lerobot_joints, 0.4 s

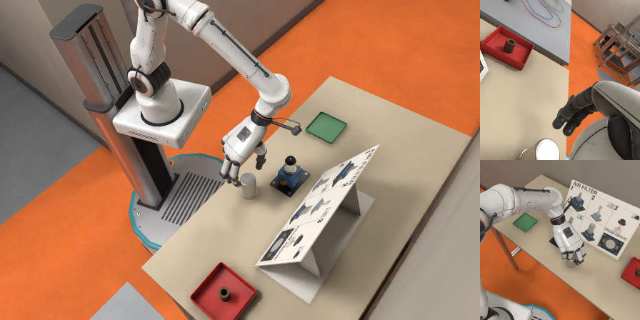R joints 7 18 111 -60 87 106, 490 -182 125, -1 0 -100, -54 -84 0, 70, tips 21 21 176, 34 112 178, 9 112 178, -14 57 94, -30 55 84. Torso joints 546. Base. Camera 809 -790 1103, -29 53 -80, 92 38 -9
{"j1.pos": 7.0, "j2.pos": 17.7, "j3.pos": 110.9, "j4.pos": -59.8, "j5.pos": 87.4, "j6.pos": 106.4, "grip.pos": 51, "thumb_x.pos": 21.1, "thumb_y.pos": 20.7, "thumb_z.pos": 176.4, "index_x.pos": 33.8, "index_y.pos": 111.6, "index_z.pos": 178.4, "middle_x.pos": 9.0, "middle_y.pos": 112.4, "middle_z.pos": 178.1, "ring_x.pos": -14.0, "ring_y.pos": 57.4, "ring_z.pos": 93.6, "little_x.pos": -30.1, "little_y.pos": 55.2, "little_z.pos": 84.4, "t1.pos": 546.1, "forward.pos": 0.0, "left.pos": 0.0, "turn_left.pos": 0.0}

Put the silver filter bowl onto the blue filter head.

{"j1.pos": 6.9, "j2.pos": 19.2, "j3.pos": 111.7, "j4.pos": -59.6, "j5.pos": 85.1, "j6.pos": 109.0, "grip.pos": 52, "thumb_x.pos": 20.4, "thumb_y.pos": 20.6, "thumb_z.pos": 177.1, "index_x.pos": 33.8, "index_y.pos": 111.8, "index_z.pos": 178.5, "middle_x.pos": 9.0, "middle_y.pos": 112.2, "middle_z.pos": 178.1, "ring_x.pos": -13.7, "ring_y.pos": 56.8, "ring_z.pos": 92.7, "little_x.pos": -29.6, "little_y.pos": 55.6, "little_z.pos": 84.1, "t1.pos": 546.1, "forward.pos": -0.1, "left.pos": 0.0, "turn_left.pos": 0.0}
